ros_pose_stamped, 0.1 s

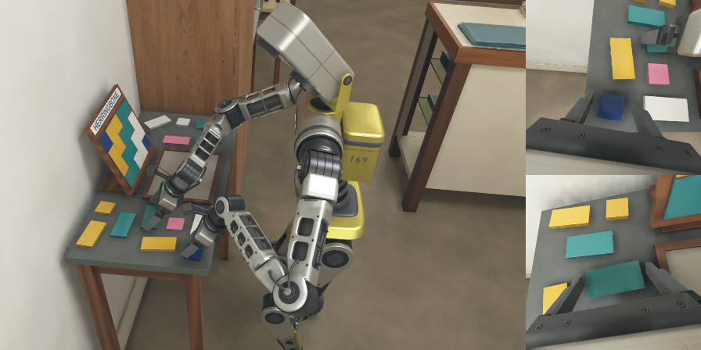R 527 101 22, 60 6 -80, 10 -99 0, 109. L 376 229 43, 53 -8 -84, -15 -99 0, 66. Base. Camera 167 1082 1017, 2 -77 -63, -100 -7 6
right_pose: {position: {x: 0.5271, y: 0.1012, z: 0.0224}, orientation: {x: -0.947, y: -0.047, z: -0.317, w: 0.018}}
right_gripper: {position: 0.1085}
left_pose: {position: {x: 0.3756, y: 0.2292, z: 0.0430}, orientation: {x: 0.957, y: -0.073, z: 0.280, w: 0.022}}
left_gripper: {position: 0.0655}
base: {forward: 0.0000, left: 0.0000, turn_left: 0.000}

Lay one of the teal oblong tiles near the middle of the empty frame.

right_pose: {position: {x: 0.5270, y: 0.1013, z: 0.0226}, orientation: {x: -0.947, y: -0.043, z: -0.317, w: 0.017}}
right_gripper: {position: 0.0917}
